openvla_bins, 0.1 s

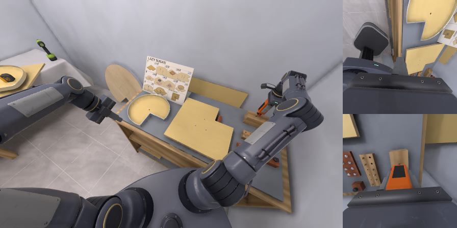R 604 -36 742, 0 61 79, 47 -70 54, 42. L -251 25 550, 41 47 78, 52 -83 23, 0. Base. Head -14 52. Camera 739, 0 -62 -79

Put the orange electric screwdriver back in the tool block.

128 128 129 128 128 128 143 128 128 128 128 128 128 0 128 128 128 128 128
